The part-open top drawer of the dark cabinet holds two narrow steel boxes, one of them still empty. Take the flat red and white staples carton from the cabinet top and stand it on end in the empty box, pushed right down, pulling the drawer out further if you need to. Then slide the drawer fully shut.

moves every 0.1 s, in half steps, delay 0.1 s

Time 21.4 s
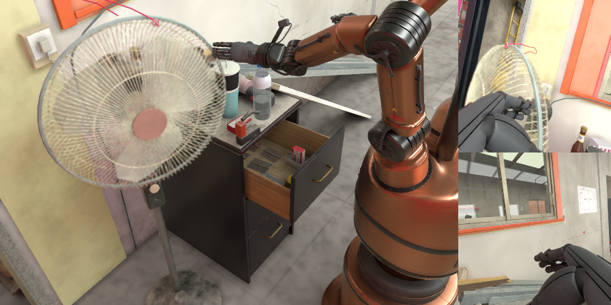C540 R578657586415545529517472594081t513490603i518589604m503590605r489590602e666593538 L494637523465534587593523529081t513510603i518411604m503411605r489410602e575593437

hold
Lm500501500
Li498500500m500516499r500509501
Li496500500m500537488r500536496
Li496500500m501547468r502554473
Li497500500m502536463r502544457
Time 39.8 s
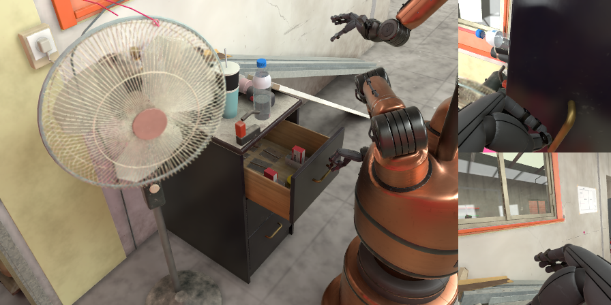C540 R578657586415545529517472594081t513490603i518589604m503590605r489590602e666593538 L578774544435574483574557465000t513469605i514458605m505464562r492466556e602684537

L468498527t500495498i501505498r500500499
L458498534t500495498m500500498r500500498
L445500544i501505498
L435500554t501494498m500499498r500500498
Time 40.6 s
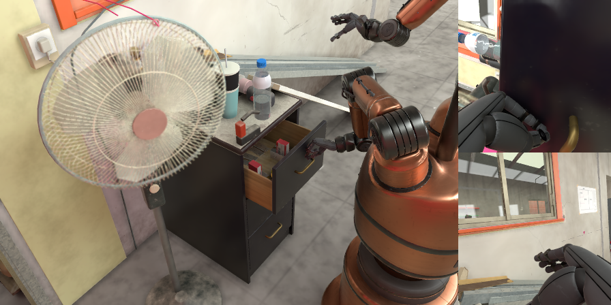C540 R578657586415545529517472594081t513490603i518589604m503590605r489590602e666593538 L555774564435575484575557466000t513466604i514457605m506464558r492466552e589683538

L432500554
L441500548
L451500541t501496499i501504499
L461500531
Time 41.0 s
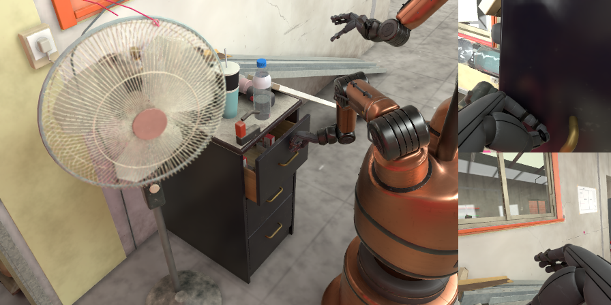C540 R578657586415545529517472594081t513490603i518589604m503590605r489590602e666593538 L543774574435575484575557466000t512466604i514458605m506464557r492465551e585686536

L468500524
L475500520t500496498
L480498517
L483498514
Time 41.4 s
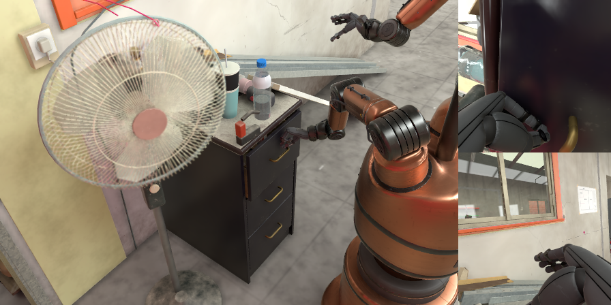C540 R578657586415545529517472594081t513490603i518589604m503590605r489590602e666593538 L535774580436575484575557466000t513467604i515458605m506464557r492465551e583690535

L483500514
L487500510t500496499
hold
Li500503499
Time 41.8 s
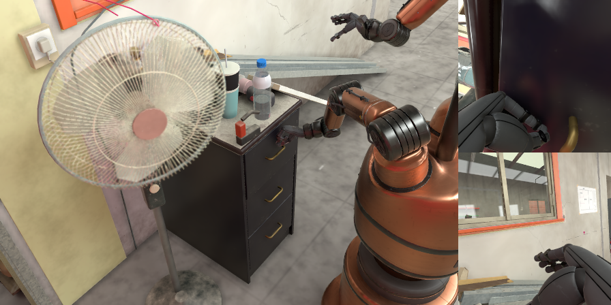C540 R578657586415545529517472594081t513490603i518589604m503590605r489590602e666593538 L532774583435575484575557466000t513467604i515458605m506464557r492465551e582693534

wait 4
L500500500
hold
hold
hold
L499500501t500496499
L494500503
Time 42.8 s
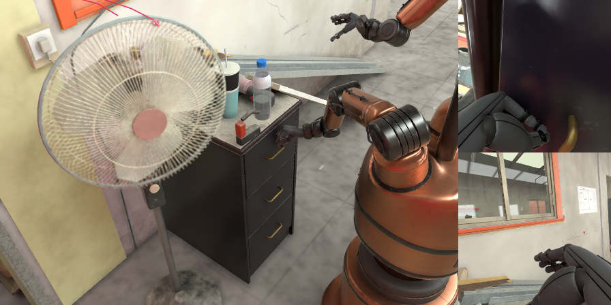C540 R578657586415545529517472594081t513490603i518589604m503590605r489590602e666593538 L532774583435575484575557465000t512467604i514458605m506464557r492465551e582693534

L492500506
L490500507
L490500507
L489498509i501502499
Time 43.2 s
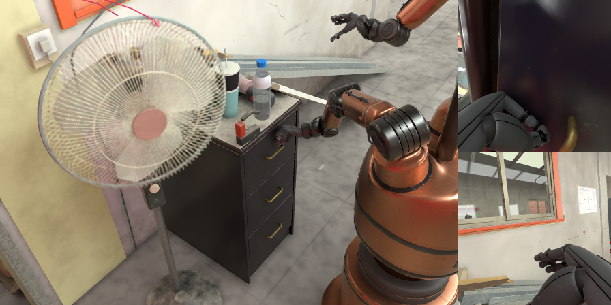C540 R578657586415545529517472594081t513490603i518589604m503590605r489590602e666593538 L530774584435575484575557466000t512467604i514459605m506464556r492465551e582695534

L486500511500500500500t501496498
L500500500t501496498
hold
hold
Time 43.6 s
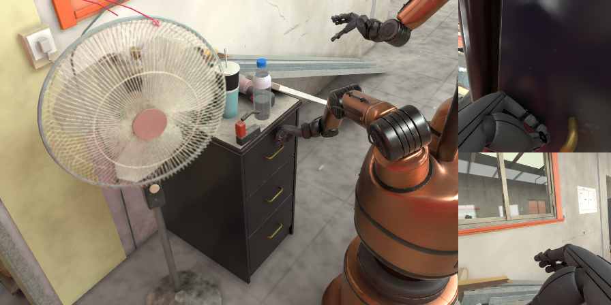C540 R578657586415545529517472594081t513490603i518589604m503590605r489590602e666593538 L530774584435574484574558466000t512468604i515459605m506464557r492465551e582694534

Lt500497499
Li500501500
hold
L507496496
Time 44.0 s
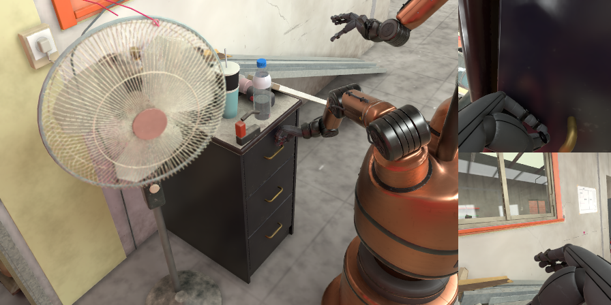C540 R578657586415545529517472594081t513490603i518589604m503590605r489590602e666593538 L530774584435574484574557466000t512468604i515459605m506464557r492465551e582695534

L524494481
L544486464t500501500i500497500
L558474453t500519503i498478503m500500502r500501502
L563464447t500539501i498458500m500500505r500501504
